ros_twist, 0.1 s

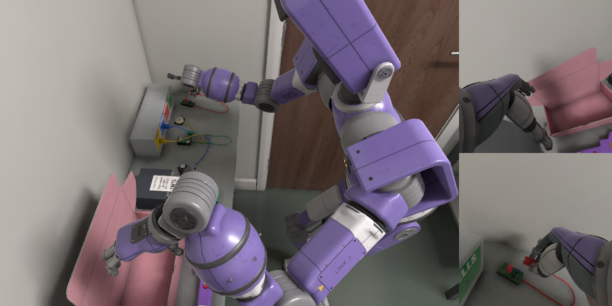R 445 -587 61, 13 -14 -98, -42 -91 7, 7, tips 15 37 124, 23 60 126, 6 58 125, -10 41 59. L 544 250 369, 0 0 -100, -100 0 0, 96, tips 15 12 123, 21 -106 124, 4 -106 125, -13 -107 122. Base. Camera 405 531 987, -6 -64 -77, -99 11 -2

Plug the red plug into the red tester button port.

right_twist: {linear: {x: 0.077, y: 0.184, z: 0.009}, angular: {x: 0.13, y: -0.01, z: 0.28}}
right_gripper: {position: 0.000}
right_thumb: {thumb_x: 0.005, thumb_y: 0.016, thumb_z: -0.006}
right_index: {index_x: 0.000, index_y: 0.000, index_z: 0.000}
right_middle: {middle_x: 0.000, middle_y: 0.000, middle_z: 0.000}
right_ring: {ring_x: 0.000, ring_y: 0.000, ring_z: 0.000}
left_twist: {linear: {x: 0.000, y: 0.000, z: 0.000}, angular: {x: 0.00, y: 0.00, z: 0.00}}
left_gripper: {position: 0.096}
left_thumb: {thumb_x: 0.000, thumb_y: 0.000, thumb_z: 0.000}
left_index: {index_x: 0.000, index_y: 0.000, index_z: 0.000}
left_middle: {middle_x: 0.000, middle_y: 0.000, middle_z: 0.000}
left_ring: {ring_x: 0.000, ring_y: 0.000, ring_z: 0.000}
cmd_vel: {linear: {x: 0.000, y: 0.000}, angular: {z: 0.00}}
